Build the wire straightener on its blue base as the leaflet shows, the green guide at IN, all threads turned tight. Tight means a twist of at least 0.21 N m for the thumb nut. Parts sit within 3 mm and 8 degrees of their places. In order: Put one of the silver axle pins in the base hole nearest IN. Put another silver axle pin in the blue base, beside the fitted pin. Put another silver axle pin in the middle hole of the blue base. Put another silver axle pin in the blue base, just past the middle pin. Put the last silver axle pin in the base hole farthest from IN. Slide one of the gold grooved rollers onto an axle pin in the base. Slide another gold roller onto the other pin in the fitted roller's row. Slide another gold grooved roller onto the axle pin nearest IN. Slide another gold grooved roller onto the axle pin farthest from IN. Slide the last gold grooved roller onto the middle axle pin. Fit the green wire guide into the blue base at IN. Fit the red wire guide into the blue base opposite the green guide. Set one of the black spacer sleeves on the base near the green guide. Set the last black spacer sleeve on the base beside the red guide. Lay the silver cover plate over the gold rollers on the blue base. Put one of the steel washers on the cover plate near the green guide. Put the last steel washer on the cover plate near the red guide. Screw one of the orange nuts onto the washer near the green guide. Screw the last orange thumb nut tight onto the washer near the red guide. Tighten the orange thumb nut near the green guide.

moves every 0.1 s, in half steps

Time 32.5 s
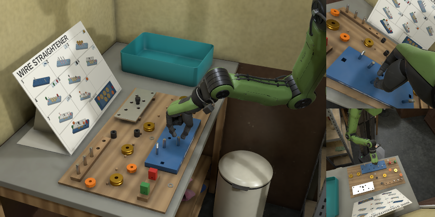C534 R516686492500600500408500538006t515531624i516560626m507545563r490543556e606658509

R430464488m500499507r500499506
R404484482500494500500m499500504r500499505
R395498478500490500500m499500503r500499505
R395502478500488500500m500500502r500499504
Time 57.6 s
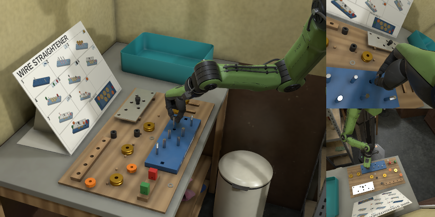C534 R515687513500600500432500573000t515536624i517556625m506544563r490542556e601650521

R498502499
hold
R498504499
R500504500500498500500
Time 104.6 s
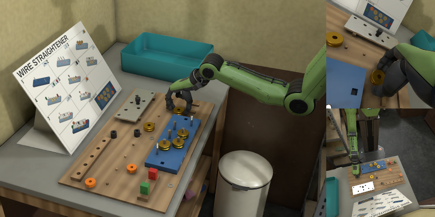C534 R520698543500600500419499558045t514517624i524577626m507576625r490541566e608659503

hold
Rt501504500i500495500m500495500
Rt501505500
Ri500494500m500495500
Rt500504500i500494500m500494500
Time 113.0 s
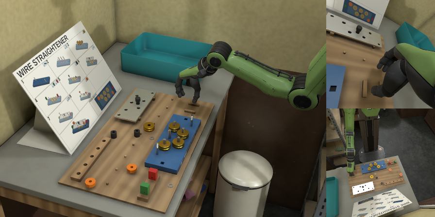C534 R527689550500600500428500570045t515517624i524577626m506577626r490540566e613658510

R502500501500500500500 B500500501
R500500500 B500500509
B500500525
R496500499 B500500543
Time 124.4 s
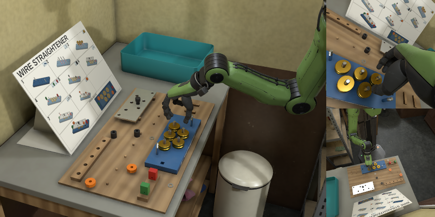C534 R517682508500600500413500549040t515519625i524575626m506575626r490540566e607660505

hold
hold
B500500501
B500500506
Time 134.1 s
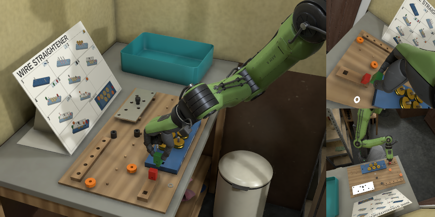C534 R502679462500600500412500548008t515530624i515562625m507545563r489543555e570649506

B500500442
B500500455
B500500471
R499498497500500500500
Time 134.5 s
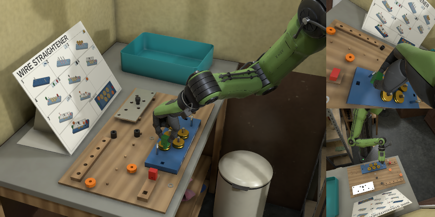C534 R507679479500600500419500559008t515530624i515562625m507545563r489543555e580649514

hold
hold
hold
hold
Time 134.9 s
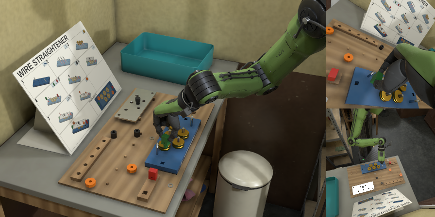C534 R507679479500600500420500559008t515530624i515562625m507545563r489543555e580649513

R497508490500490500500
R495516481500478500500
R492524476500472500500
R492524476500474500500
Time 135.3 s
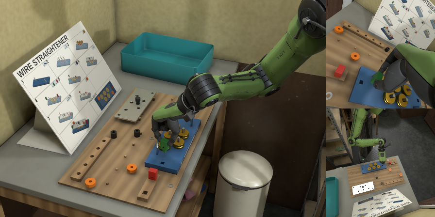C534 R506681476500600500413500549008t515530624i515562625m507545563r489543555e582650512

R492526476500476500500
R494524476500478500500
R495516485499486502500
R498506493499494502500
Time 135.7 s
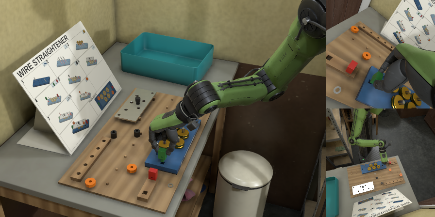C534 R505686471500600500406500535008t515530624i515562625m507545563r489543555e584652510

hold
hold
hold
R501502498500500500500
R500504500
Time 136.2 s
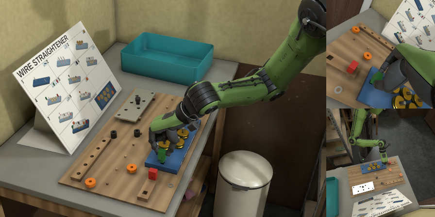C534 R505686471500600500406500535008t515530624i515562625m507545563r489543555e584652510

R500506500
R500504500500498500500
R500504500
R500504500
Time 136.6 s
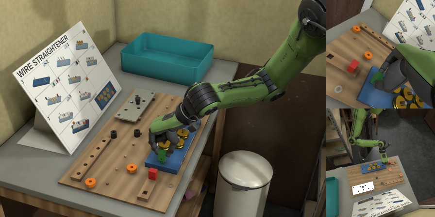C534 R504687471500600500406500534008t515530624i515562625m507545563r489543555e585652510

hold
R501502498500498500500
R501504498
R500506500
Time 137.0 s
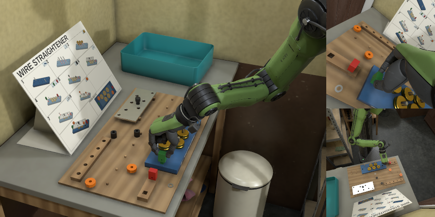C534 R505688471500600500406500533008t515530624i515562625m507545563r489543555e585652510

R500506500
R500506500
R500506500
R500508500500500500500
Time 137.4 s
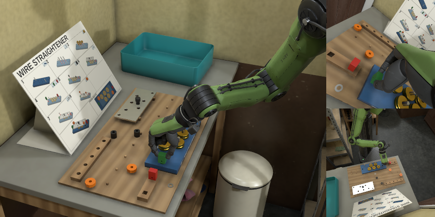C534 R505690471500600500406500533008t515530624i515562625m507545563r489543555e586652510

R500508500
R500506500
R500502500500502500500
hold
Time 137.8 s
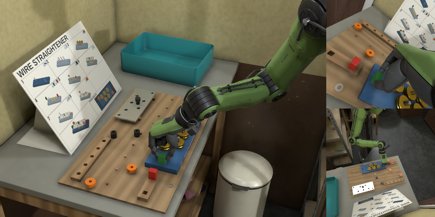C534 R505691471501600499406501534008t515530624i515562625m507545563r489543555e586652510

R500500500500500500500
hold
Rt501507498i501494498
R500498500t500499500i500499500
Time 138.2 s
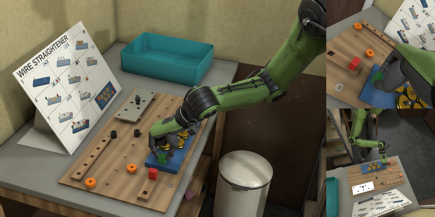C534 R505691471501600499406501533009t515530624i515563625m507545563r489543555e586652510

R500496500t500498500i500501500
R501494498t500497500i500503500
R501484498500502500500t500497500i500504500
R500470500502506501500t500496500i500506500m500500502r500499503
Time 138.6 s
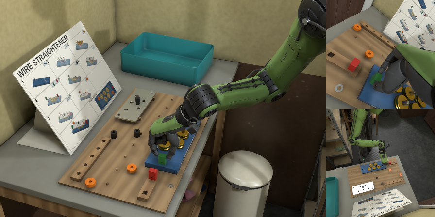C534 R505688471500600500406501534014t515526624i515566626m507545563r489543555e586652510

R499468502502506501500i500504500m500500504r500499505
R500482500m500500506r501499505
R500496500500502500500m500500506r501499505
Rm499500506r500499505
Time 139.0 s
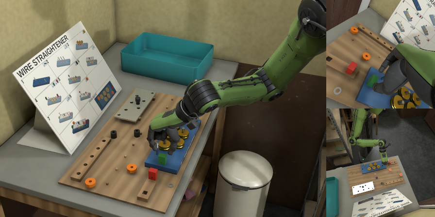C534 R505685471500600500407500537018t515524624i515570626m507545570r490541562e584652510

Rm499500502r500499505
Rm500500502 B500500504
Rm500500502 B500500518
R501498498 B500500538
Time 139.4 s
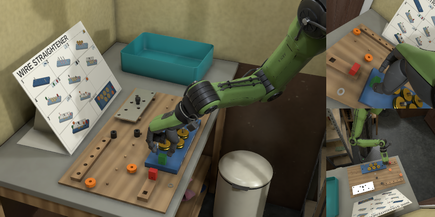C534 R504685468500600500406500534018t515524624i515570626m506544573r490541566e582652509

R500498496 B500500554
Rm500499501 B500500561
R499500497 B500500559
B500500548
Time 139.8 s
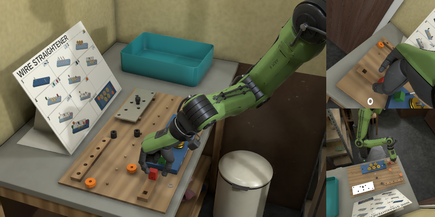C534 R500685446500600500402500518018t515524624i515570626m506543574r490541566e571652500

B500500530
R501500503
hold
hold
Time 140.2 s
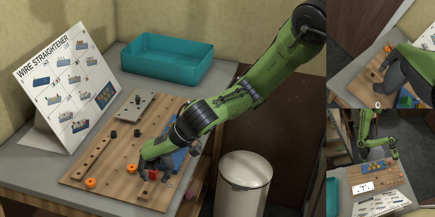C534 R499685442500600500401500514018t515524624i515570626m506543574r490541566e567652497

hold
hold
R498504521500512500500
R496508543500526500500
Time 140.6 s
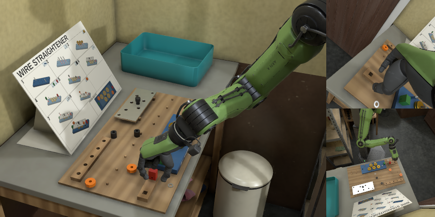C534 R499685444500600500402500520018t515524624i515570626m506543574r490541566e567651498

R494510554500532500500
R496510550500532500500
R496510543500532500500
R496512537500528500500
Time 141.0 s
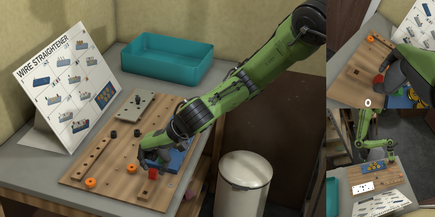C534 R498688454500600499409500542018t515524624i515570626m506543574r490541566e566647503

R498508523500516500500
R498502510
hold
R500498500
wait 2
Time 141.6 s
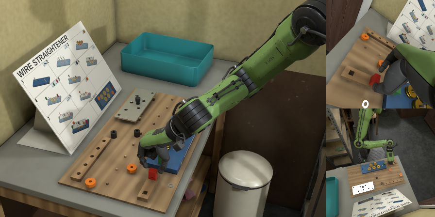C534 R498688456500600500411500546018t515524624i515570626m506543574r490541566e565647504

R500506500500496500500
R502512501501494498500
R502516501501492498500
R500514500500492500500
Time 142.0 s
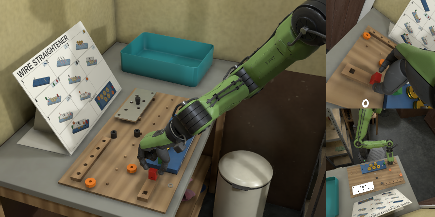C534 R498690456500600500410500543018t515524624i515570626m506543574r490541566e566647505

R500508500
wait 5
R501500498
hold
hold
hold
Rt500505500i500495500
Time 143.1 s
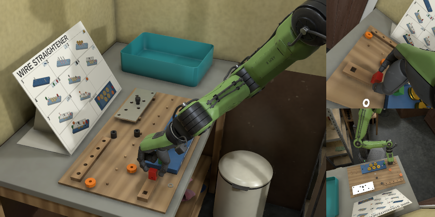C534 R498691456500600500409500541018t515524624i515570626m506543574r490541566e567646505

hold
Ri500495500
Rt500504500i500494500
Rt500504500i500494500
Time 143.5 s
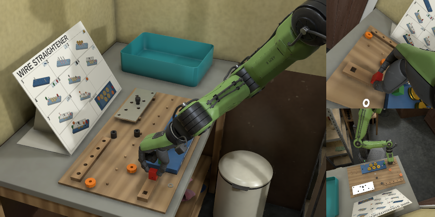C534 R498691456500600500409500541010t515529624i515564626m506543574r490541566e567647505

Rt500499500i500498500
Rt501504499i501494498r500500499
Rt501509497i502490496m500500497r500500497
Rt501513496i502487495
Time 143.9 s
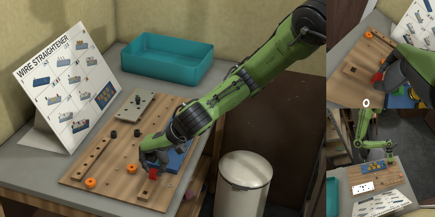C534 R498691456500600500409500541009t515529624i516562625m506543573r490541565e567646505

Rm500500497r500500497
Rt501513497m500500497r500500497
Ri502488497m500500497
Rm500500497r500500497
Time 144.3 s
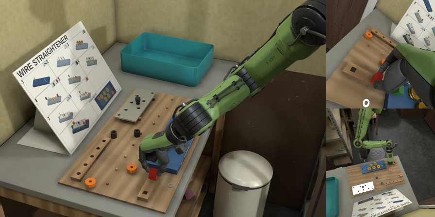C534 R498691456500600500409500541008t515530624i516562625m506544569r490541561e567646505

hold
Rm500500497r500501497
R498488499500506500500
R499468497500518500500
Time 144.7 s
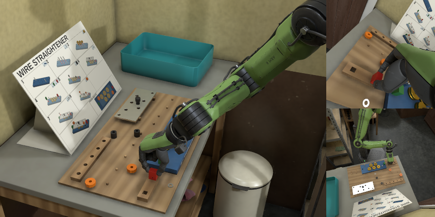C534 R498691456500600500409500542008t515530624i516562626m506544566r490541558e567647505

R501454487500516500500m500500497r500501498
R501454470500500500500
R501464460500480500500
R502478456500470500500m500501499r500501500
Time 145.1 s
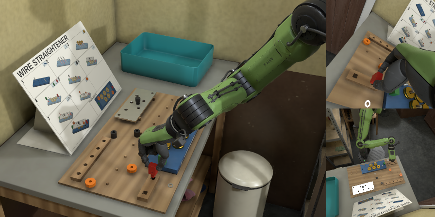C534 R498682451500600500410500543008t515530624i516562626m507544563r490542556e563648500

R503488454500466500500
R503492449500466500500
R500490444500466500500
R501488438500466500500
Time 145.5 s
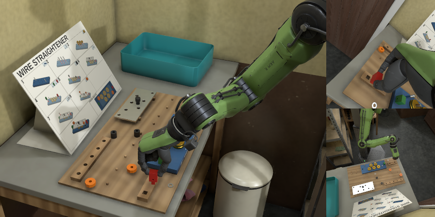C534 R498680441500600500402500520008t515530624i516562626m507545563r490543556e564652495

R504488435500466500500
R503488432500466500500
R502488428499466502500
R504488424500466500500
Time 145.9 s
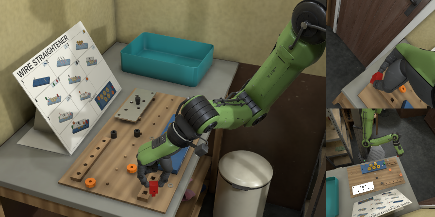C534 R499677427500600500400500495008t515530624i516562626m507545563r490543556e565657483

R505488422500466500500
R503488422500466500500
R503490439499474502500
R502494467
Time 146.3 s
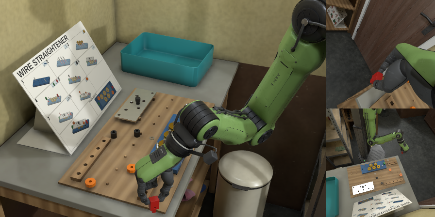C534 R499675413500600501404500473008t515530624i516562626m507545563r490543556e566661468

R502498490498498499500
R502500501
hold
hold
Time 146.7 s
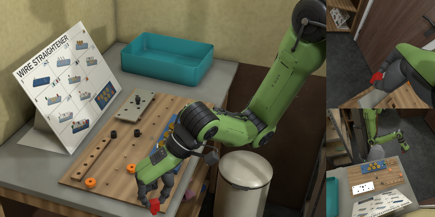C534 R499674412500600500404500472008t515530624i516562626m507545563r490543556e566661467

hold
R500500500 B500500496
B500500488
B500500478
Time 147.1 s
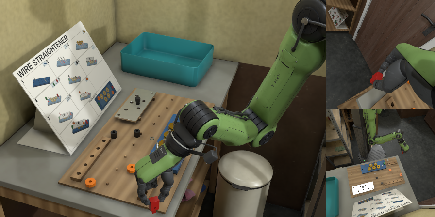C534 R499675414500600500403500474008t515530624i516562626m507545563r490543556e567661468

B500500468
B500500460
R499500502 B500500451
B500500444
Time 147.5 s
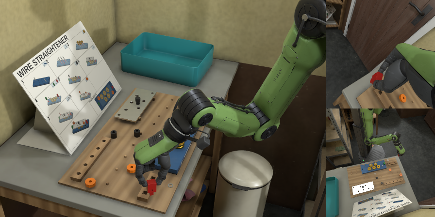C534 R497675430500600500401500486008t515530624i516562626m507545563r490543556e571661474

R501500503 B500500437
R502500501500500500500 B500500431
B500500426
B500500421
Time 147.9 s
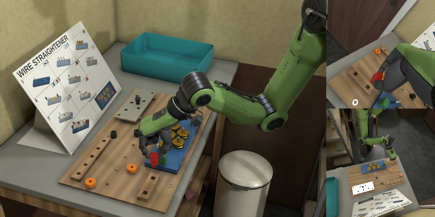C534 R499675457500600500400500506008t515530624i516562626m507545563r490543556e580661485

B500500418
B500500416
R501498503t502512496 B500500414
B500500413
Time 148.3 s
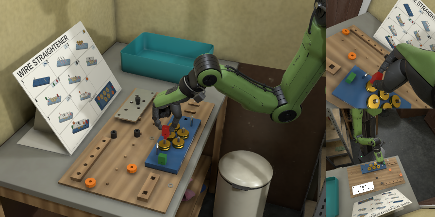C534 R508674488500600500405500530008t516530624i516562626m507545563r490543556e593661496

B500500414
R500500500 B500500416
B500500419
B500500423
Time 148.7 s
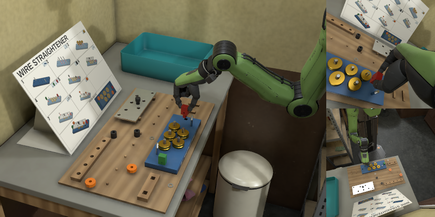C534 R525675515500600500415500552008t516530624i516562626m507545563r490543556e609661503

B500500427
B500500433
B500500439
R498500499 B500500446
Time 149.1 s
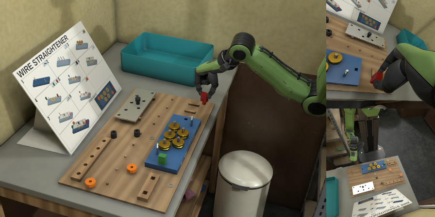C534 R542675534500600500426500567008t516530624i516562626m507545563r490543556e623661506

B500500454
B500500463
B500500472
B500500481
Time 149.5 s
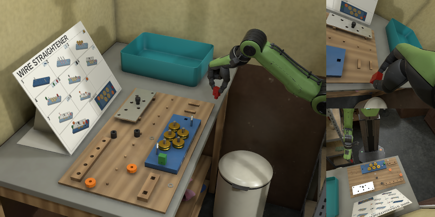C534 R552675542500600500433500574008t516530624i516562626m507545563r490543556e630661506

B500500490
R499500497
hold
hold
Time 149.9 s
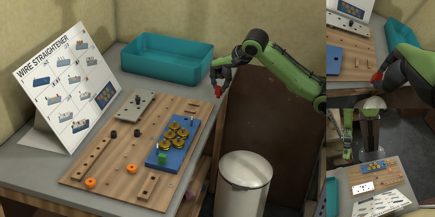C534 R553675543500600500434500575008t516530624i516562626m507545563r490543556e632661506

hold
R472510485500486500500
R443522469500472500500
R422530457500464500500
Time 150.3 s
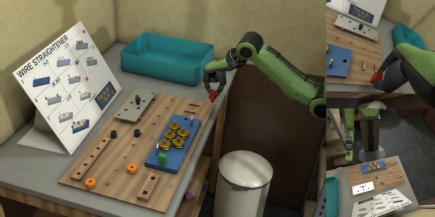C534 R546678539500600500425500566008t516530624i516562626m507545563r490543556e627662502

R417530455500464500500
R419530455499466502500
R426528458501470503500
R438526465499476502500
